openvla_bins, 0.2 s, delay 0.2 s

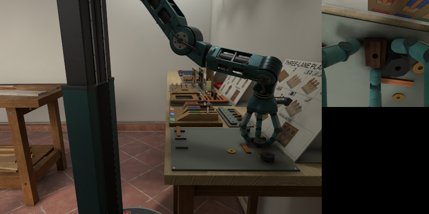R 329 103 753, 1 96 27, -37 25 -89, 51, tips 0 -34 153, 30 17 152, -29 17 152. Base. Camera 321, -1 -96 -26

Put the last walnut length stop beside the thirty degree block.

128 128 128 128 128 128 79 128 132 127 126 126 128 131 127 128 128 128 128
